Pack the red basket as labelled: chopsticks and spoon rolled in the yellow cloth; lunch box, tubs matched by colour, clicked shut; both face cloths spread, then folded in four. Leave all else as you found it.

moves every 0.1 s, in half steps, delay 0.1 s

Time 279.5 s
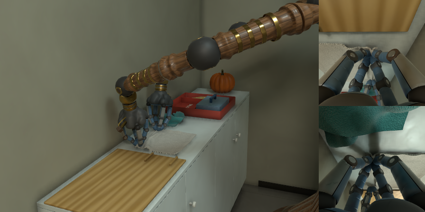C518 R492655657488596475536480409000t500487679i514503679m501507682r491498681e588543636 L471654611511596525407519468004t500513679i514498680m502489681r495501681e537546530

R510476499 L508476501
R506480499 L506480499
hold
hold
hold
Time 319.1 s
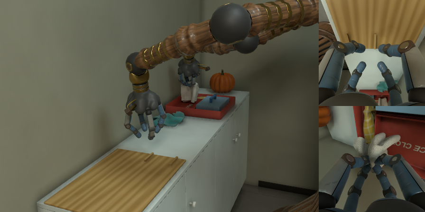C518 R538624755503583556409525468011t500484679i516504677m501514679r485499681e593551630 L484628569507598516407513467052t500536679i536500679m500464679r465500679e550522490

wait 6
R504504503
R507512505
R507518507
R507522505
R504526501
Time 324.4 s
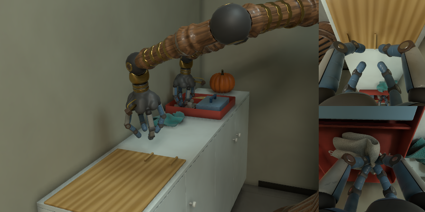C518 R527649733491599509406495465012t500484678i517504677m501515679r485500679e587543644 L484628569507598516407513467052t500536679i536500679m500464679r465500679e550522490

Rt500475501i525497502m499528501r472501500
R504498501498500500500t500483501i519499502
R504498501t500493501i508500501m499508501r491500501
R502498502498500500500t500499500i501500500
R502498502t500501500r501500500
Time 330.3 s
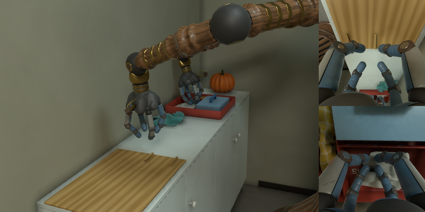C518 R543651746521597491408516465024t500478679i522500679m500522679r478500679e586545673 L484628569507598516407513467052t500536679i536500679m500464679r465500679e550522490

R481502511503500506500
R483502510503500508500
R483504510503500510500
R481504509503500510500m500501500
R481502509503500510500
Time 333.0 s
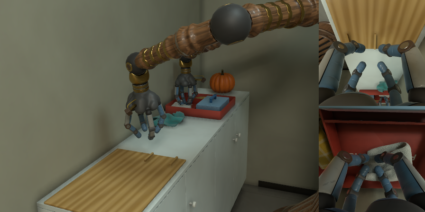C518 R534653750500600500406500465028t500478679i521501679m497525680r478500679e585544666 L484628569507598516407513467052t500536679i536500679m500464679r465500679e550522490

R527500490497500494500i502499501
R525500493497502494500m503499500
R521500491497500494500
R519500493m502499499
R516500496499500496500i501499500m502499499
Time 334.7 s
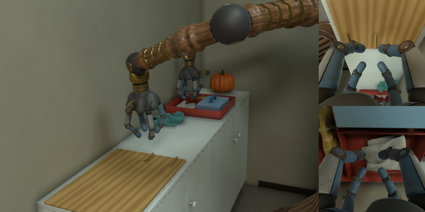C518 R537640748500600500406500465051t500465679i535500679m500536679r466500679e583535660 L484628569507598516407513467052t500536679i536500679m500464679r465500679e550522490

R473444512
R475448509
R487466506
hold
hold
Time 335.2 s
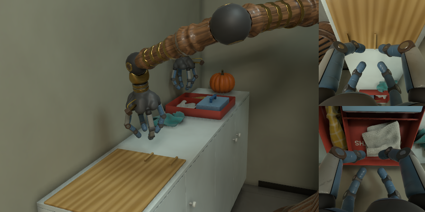C518 R531628750500600500406500465051t500465679i535500679m500535679r465500679e582530663 L484628569507598516407513467052t500536679i536500679m500464679r465500679e550522490

hold
hold
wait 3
R504502499500494500500
R506504499500486500500
R508506499500478500500
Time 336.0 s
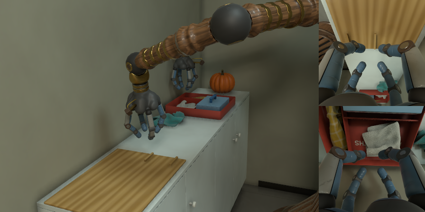C518 R531629750500600500408500461051t500465679i535500679m500535679r465500679e582530663 L484628569507598516407513467052t500536679i536500679m500464679r465500679e550522490

R510506501500474500500
R512506500500470500500
R512508498500468500500
R510508499500466502500
R510508501500466502500
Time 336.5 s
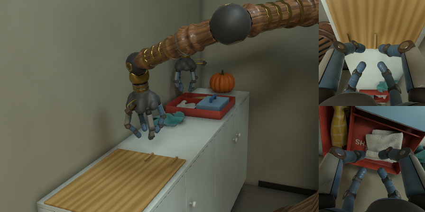C518 R533631750500600500423500436051t500465679i535500679m500535679r465500679e583531662 L484628569507598516407513467052t500536679i536500679m500464679r465500679e550522490

R512508500500466500500
R512508498498466500500e503516506
R510508499498466502500
R508508501498468502500
R508506501499468504500
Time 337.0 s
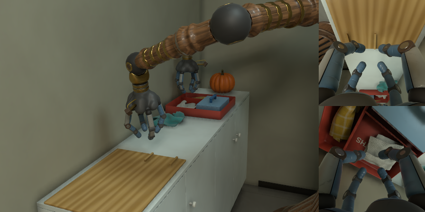C518 R535634749499600499447498415051t500465679i535500679m500535679r465500679e583533661 L484628569507598516407513467052t500536679i536500679m500464679r465500679e550522490

R508506501497466504500
R506506501497466504500
R506506503497468504500
R506506503495468507500
R506506503495468507500
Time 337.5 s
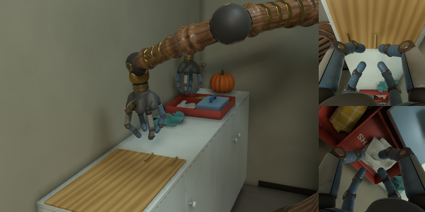C518 R536636750495600495477494403051t500465679i535500679m500535679r465500679e583534663 L484628569507598516407513467052t500536679i536500679m500464679r465500679e550522490

R506506503495468507500
R504506503493468507500
R505506505493468509500
R505506505493468509500
R503506504493468507500
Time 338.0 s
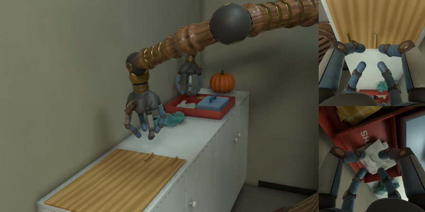C518 R537638750491599487508487401051t500465679i535500679m500535679r465500679e583534669 L484628569507598516407513467052t500536679i536500679m500464679r465500679e550522490

R503506506493470507500
R503506506493472507500
R504504503495476507500
R504502501497482504500
R504500501496488503500
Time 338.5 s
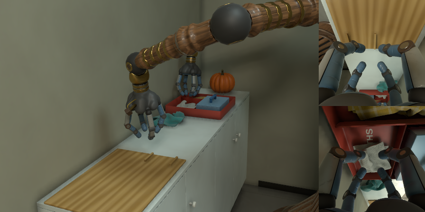C518 R537639751490597479533484407051t500465679i535500679m500535679r465500679e584535675 L484628570507598516407513467052t500536679i536500679m500464679r465500679e550522490

hold
R502500502
R502500500500500502500
hold
hold
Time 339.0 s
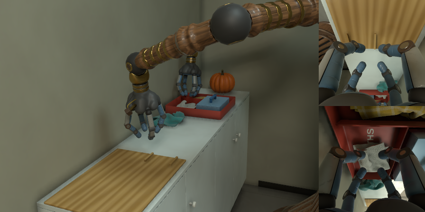C518 R537640751490597478536483408051t500465679i535500679m500535678r465500679e584535676 L484628569507598516407513467052t500536679i536500679m500464679r465500679e550522490

R501502496504500497500
R499506490508500497500
R496510484509500495500
R495514478513500494500
R495516474515500494500
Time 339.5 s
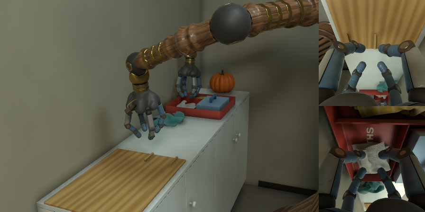C518 R536642748493599485535488407051t500465679i535500679m500535678r465500679e584537670 L484628569507598516407513467052t500536679i536500679m500464679r465500679e550522490

R492518473517500494500
R493520475517500492500
R495522476515500494500
R496524482510500497500
R498528486506500497500
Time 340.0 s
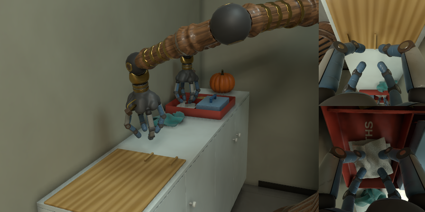C518 R534648742499600499535499406051t500465679i535500679m500535678r465500679e585543658 L484628569507598516407513467052t500536679i536500679m500464679r465500679e550522490

R499528492
R499522496
R502516498
R502512498
R502508498t500499501m500499500
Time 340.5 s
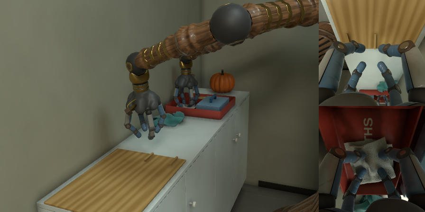C518 R533653741500600500534500406050t500466678i535500679m500535678r466500679e586546658 L484628569507598516407512467052t500536679i536500679m500464679r465500679e550522490

hold
Rm500499501
Ri500500501m500500501
R504506499
R507506507498502500500t500498501
R510506517498504500500
R513506524500506500500t500497502r499500501
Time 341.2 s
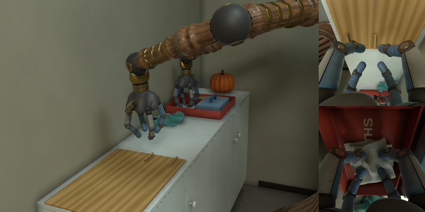C518 R533653742500600500533500406048t500467678i534501679m500535679r466500678e586546659 L484628569507598516407513467052t500536679i536500679m500464679r465500679e550522490

R514506528500506500500i501499500 L502496502
R516506528498506500500t500496502r499500501
R516506528498506498500
R516506528500506498500t500495502i502499501
R514506526500506500500
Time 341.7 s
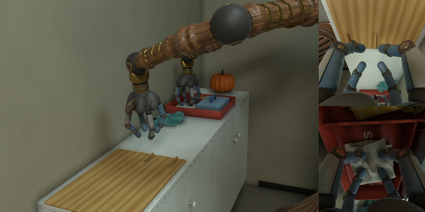C518 R536653748500600500528500404048t500467679i534500679m500535679r465501679e586546664 L484628569507598516407513467052t500536679i536500679m500464679r465500679e550522490

R510506515t500494502
Ri502499500m500500499r499499500
R506506503
hold
Ri502500501
R504502503t500492502i505500501m501503501r496500501 L503498510t500502500i502500500m500498500r498500500
R504494503m501504501 L507498523498500502500
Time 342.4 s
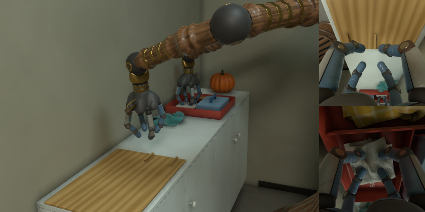C518 R537653750499600501527501404050t500465679i535499679m500535678r465500679e586546665 L484628569507598516407513467052t500536679i536500679m500464679r465500679e550522490

R504484501t500492502i505501501r495500501 L511498541i501500500
R504474501498498500500t500494500r496500500e498496500 L515496554496500501500e477498539
R504464499t500497500i500501500m500501500r499500500 L518496564496500501500e470494546
R504458497500498500500t500502499r501500499 L520496572496500503500e469498553
R499456494500496500500t500507498i493500498m499494498r507500498 L518496576496500503500e469502556
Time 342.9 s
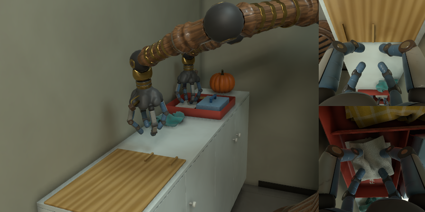C518 R537647750499600500528500404062t500457680i539500679m501538679r461500679e585543662 L487628583507599513406511466055t500538679i537500679m500462679r463500679e544520499

R497458490500496500500t500513496i486500495m499486495r514500495 L518498576496500503500e469502558
R496464484500496498500t500503499i497500499m500498499r502500499 L520500576496500503500e471508558
R493464479t500498501i504500502m500505502r496500502 L520496578496500503500e472504562
R491464475500498500500t500496502r493500503 L518496576e474502562
R492470473500496500500i504500501 L518498576496500503500e476504564
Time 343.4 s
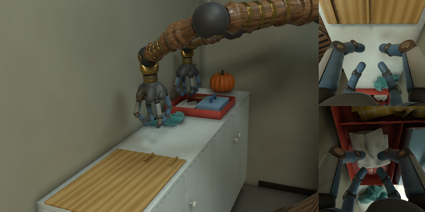C518 R535636746500600500531500405052t500463678i534500678m500535678r465500678e584537657 L492628604505599510406508466055t500538679i537500679m500462679r463500679e537520514

R490470473 L518500576496500503500e478508565
R488468473498498500500 L518502576496500503500e477508574
R490474471498498500500 L518506576496500503500e480512575
R492476469 L516506577e483512573
R490476469498498500500 L514506575498500502500
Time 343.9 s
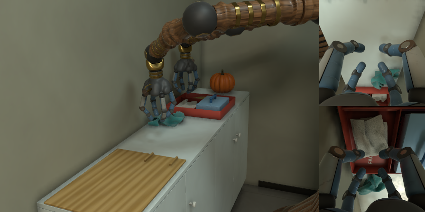C518 R532629738500600500533500406055t500463679i537500679m500537679r463500679e584533650 L496629624503600506406505466055t500538679i537500679m500462679r463500679e532520532

R489480465 L516508575496500503500
R489486463496498501500 L516508577496502503500
R487488463494498503500 L516508577496500503500e493514586
R489490463494500503500 L516508577496500503500e497510583
R489492463494500503500 L516506577e499514585
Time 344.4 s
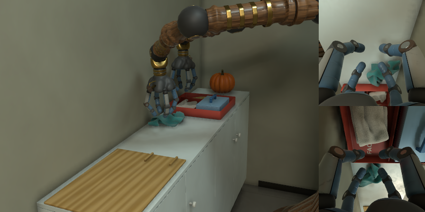C518 R528625728498600497535498406055t500463679i537500679m500537679r463500679e584529644 L499632645502600503406503466055t500538679i537500679m500462679r463500679e530523553

R490492467494500503500 L515506571498500502500
R490492469494500503500 L512504561497500504500
R495496474 L510504549
R498496482498500500500 L509502537
R499496490498500500500 L507502521
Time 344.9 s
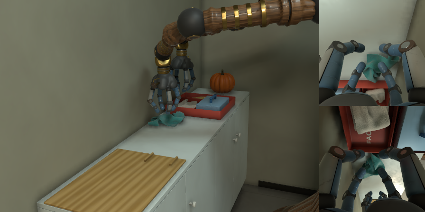C518 R524623720497600493534495406055t500463679i537500679m500537679r463500679e584527640 L502634661500600500406500466055t500538679i537500679m500462679r463500679e531526568

hold
hold
hold
hold
L503504504498500500500
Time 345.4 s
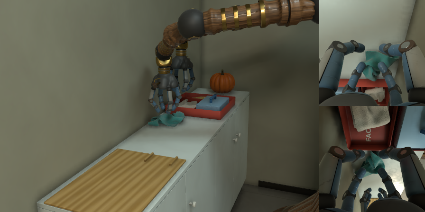C518 R524623719497600492534494406055t500463679i537500679m500537679r463500679e584527640 L502634663500600500406500466055t500538679i537500679m500462679r463500679e531526569

L505510507
L507518509498500502500
L506524511496500503500e507514535
L506528513496500503500
L506528515496500503500
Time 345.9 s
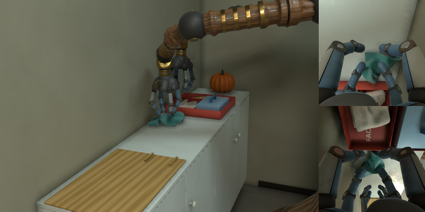C518 R524623719496600492534494406055t500463679i537500679m500537679r463500679e584527640 L503639665499600498406498466055t500538679i537500679m500462679r463500679e532529575

L508530515496500503500
L508530515496500503500
L506530513496500503500
L506532511496500503500
L505532507
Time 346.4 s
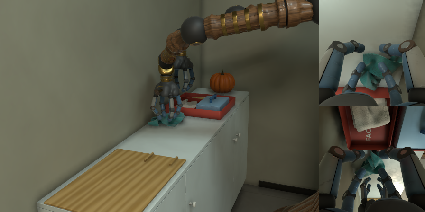C518 R524623719496600492534494406055t500463679i537500679m500537679r463500679e584527640 L504648669498600494406496466055t500538679i537500679m500462679r463500679e535535582

L505530505e511522523
L504528503e511520521
L504524503e511520519
L504518501
L504512501
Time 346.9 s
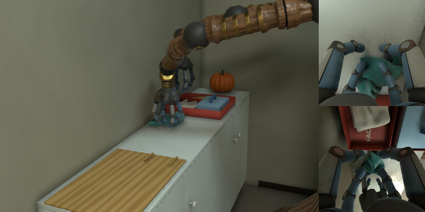C518 R524623719496600492534494406055t500463679i537500679m500537679r463500679e584527640 L504656670497600494406495466055t500538679i537500679m500462679r463501678e537539585

Lr499499501
hold
Lr497498502
Lm499500500
Lr496498502
Lr495498502
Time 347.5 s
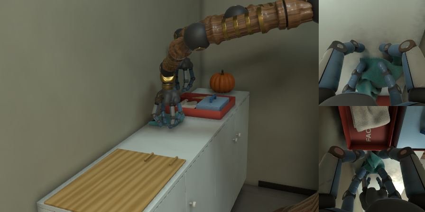C518 R524623719496600492534494406055t500463679i537500679m500537679r463500679e584527641 L504656670497600495406495466055t500537679i537500679m500463679r465501678e537539585

Lt500498500i497500500m500502500r499499502
L506504499t500496500i494500500m500505500r502499501
L506504501t500496500r503499501
L508504501t500496500i494500500m500505500r503499501
L508502501t500496500i494500500m500505500r503499501
L508502501t500496500i494500500m500505500r503499501
L508502503t500496500i494500499m500505500r504499500
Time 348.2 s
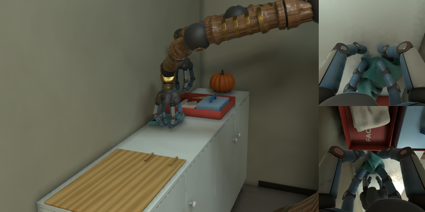C518 R524623719496600492534494406055t500463679i537500679m500537679r463500679e584527641 L505657671497600494406495466042t500531679i529500679m500470679r471501678e537540586

L508502503t500496500i494500499m500505500r504499500
L508502501t500496500i494500499m500504500r504499500
L508500501t500496500i495500500m500504500r503499501
L508500501t500496500i496500500m500504500r503499501
L508502503t500496500i496500500m500504500r504499500
